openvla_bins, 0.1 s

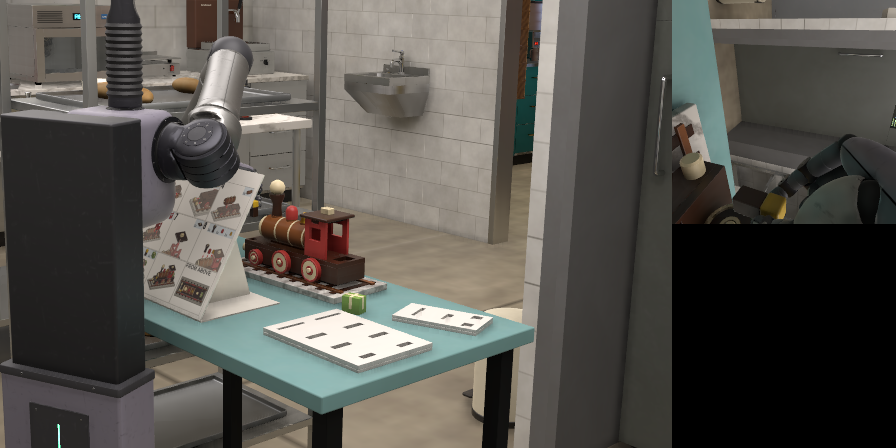R -184 -45 2299, 46 84 -27, 72 -18 67, 5, tips 13 27 104, 13 51 105, 6 38 56, -9 35 50. Base. Camera 615, 2 -97 -22

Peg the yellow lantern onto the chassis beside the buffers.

128 136 122 126 126 130 0 128 128 128 128 128 128 128 128 128 128 128 128 128 128 128
